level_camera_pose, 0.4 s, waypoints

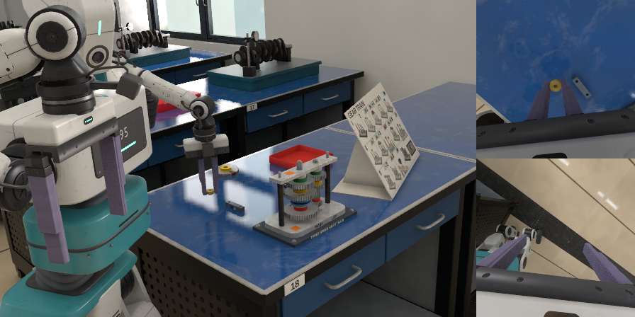R -220 333 675, 0 100 0, -34 0 -94, 128. L -127 670 1574, 0 100 0, 98 0 21, 25. Base. Camera 731, -2 34 94, 100 6 0
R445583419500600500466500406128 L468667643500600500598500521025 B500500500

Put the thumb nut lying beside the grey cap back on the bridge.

L489641622500600500599500514014
